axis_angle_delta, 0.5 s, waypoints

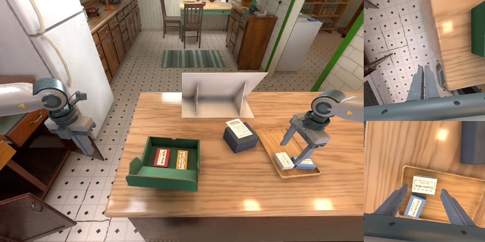R 567 -420 84, 0 0 -100, 98 20 0, 83. L 480 382 143, 0 0 -100, -3 -100 0, 4. Base. Camera 137 5 660, 71 5 -70, 7 -100 0

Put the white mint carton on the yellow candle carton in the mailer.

right position: -0.1 -0.1 -6.1
left position: 0.0 0.0 0.0; gripper: 0.7
base: 0.0 0.0 0.0
